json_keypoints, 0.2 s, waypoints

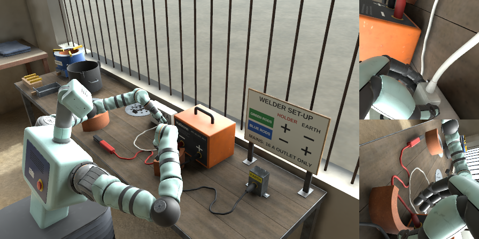R 441 -232 204, 42 1 -91, 0 100 1, 41, tips 13 13 104, 18 66 105, 3 66 105. L 721 149 60, 45 2 -89, -1 100 1, 29, tips 15 -19 104, 19 -60 106, 5 -61 105. Base. Camera -207 -1095 1010, 56 65 -52, 75 -66 -3
{"right": {"points": [390.6, -232.6, 312.4, 441.3, -262.1, 203.4, 441.0, -201.4, 203.7], "thumb": [12.8, 12.8, 104.2], "index": [17.7, 66.3, 104.8], "middle": [3.5, 65.9, 105.3]}, "left": {"points": [667.2, 146.9, 167.1, 721.1, 173.4, 60.4, 721.7, 124.4, 59.8], "thumb": [15.3, -19.0, 104.2], "index": [19.3, -60.4, 105.5], "middle": [4.9, -60.9, 105.3]}, "base": [0.0, 0.0, 0.000]}

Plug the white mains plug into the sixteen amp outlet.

{"right": {"points": [392.5, -231.4, 312.0, 443.2, -261.1, 203.0, 442.9, -200.3, 203.2], "thumb": [12.9, 12.5, 104.1], "index": [17.6, 66.1, 104.8], "middle": [3.4, 65.3, 105.6]}, "left": {"points": [665.9, 147.2, 166.4, 720.3, 167.2, 60.0, 721.2, 133.0, 59.5], "thumb": [19.1, -63.1, 79.8], "index": [16.4, -26.8, 90.3], "middle": [4.2, -41.3, 97.4]}, "base": [0.4, 0.1, 0.000]}
